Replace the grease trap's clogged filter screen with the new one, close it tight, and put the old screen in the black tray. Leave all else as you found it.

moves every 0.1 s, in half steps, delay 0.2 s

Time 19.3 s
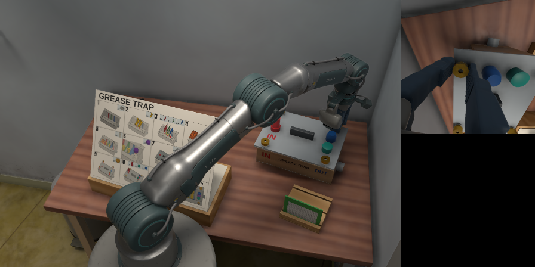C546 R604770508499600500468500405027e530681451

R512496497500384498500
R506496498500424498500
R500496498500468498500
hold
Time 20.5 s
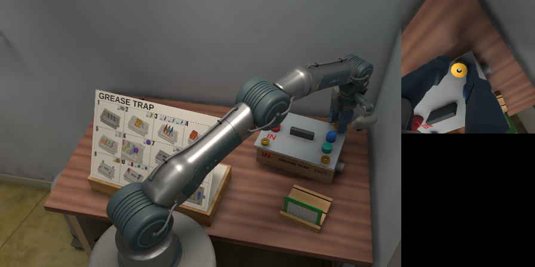C546 R605769507500600500513501401035e531682451

R480496502500624500500
R481496506500624502500
R484498509501624502500
R487498512501626502500
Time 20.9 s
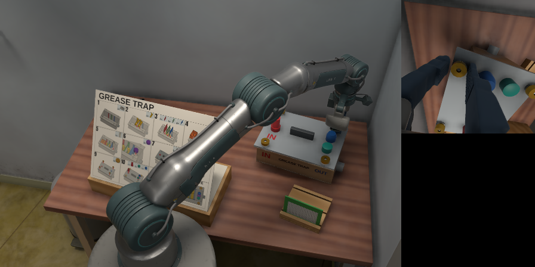C546 R602769508500600500433500426035e529679451

R488496513500626500500
R494496515500624500500
R497496516502624501500
R503498514502624502500
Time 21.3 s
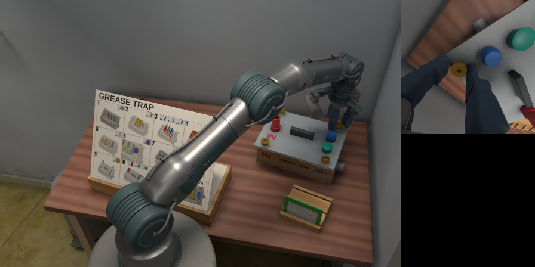C546 R600769511500600500400500493035e528680453

R504496512500616502488
R504496505500576500500
R503496498502532499500
hold
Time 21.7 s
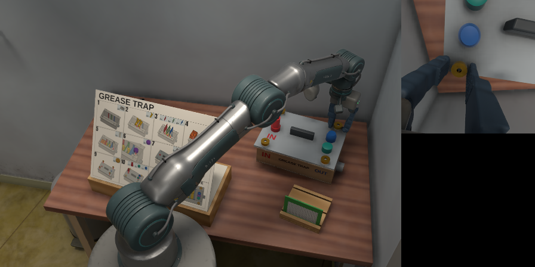C546 R602770514500600499423500563030e529685455

R496496495500492500500
R493496492500450500500
R491494486500406500500
R493494483502380499500
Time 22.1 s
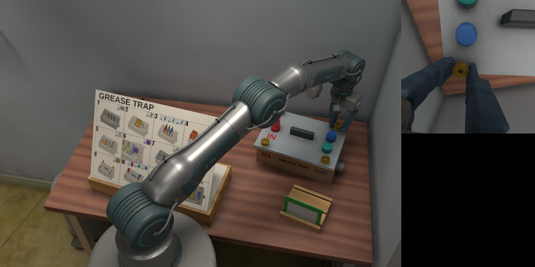C546 R602770513500600500417500556027e529684454

R495496483499376498500
R499496482500374498500
R503496482498374498500
R507496483499376498500
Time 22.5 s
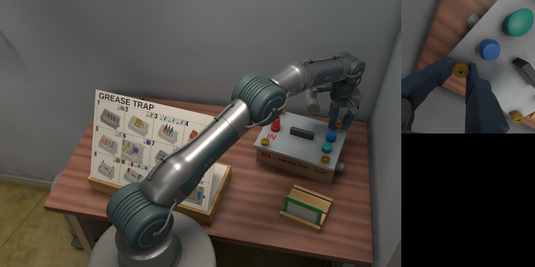C546 R601770511500600501403500474027e529680453

R507496486499376497500
R510496488500376497500
R511496491500376497500
R514496496501376497500
